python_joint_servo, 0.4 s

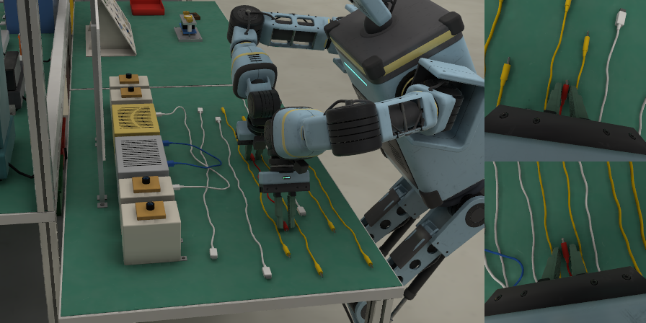R joints 127 12 -113 108 -88 93 5, 406 -95 15, 0 -42 -91, -100 1 0, 18. L joints 132 40 -121 124 -99 91 -6, 405 264 15, 0 44 -90, 100 0 0, 16. Torso joints 362. Base. Camera 815 1594 868, -20 -87 -45, -98 20 5
right.servo_j([2.217, 0.203, -1.969, 1.887, -1.532, 1.616, 0.089])
right.gripper.move(0.018)
left.servo_j([2.304, 0.695, -2.119, 2.169, -1.731, 1.590, -0.108])
left.gripper.move(0.016)
torso.move(0.362)
base.move(0.000, 0.000, 0.000)

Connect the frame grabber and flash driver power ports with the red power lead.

right.servo_j([2.215, 0.206, -1.969, 1.886, -1.532, 1.613, 0.085])
left.servo_j([2.297, 0.683, -2.110, 2.165, -1.727, 1.587, -0.099])
